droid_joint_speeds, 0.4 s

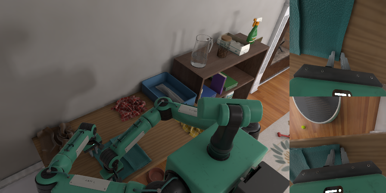R joints 80 -16 -104 80 82 -81 96, 414 231 14, 1 -6 -100, -4 100 -6, 20. L joints 83 42 -102 91 87 -71 -128, 621 231 14, 0 -6 -100, -3 100 -6, 19. Torso joints 654. Base. Camera -157 535 1158, 57 -49 -66, -62 -78 4

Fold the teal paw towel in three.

[0.00, 0.03, 0.00, 0.04, -0.01, 0.00, 0.01, 0.90, 0.00, -0.01, 0.00, 0.01, -0.01, 0.01, 0.03, 0.90, 0.000, 0.000, 0.000, 0.000]
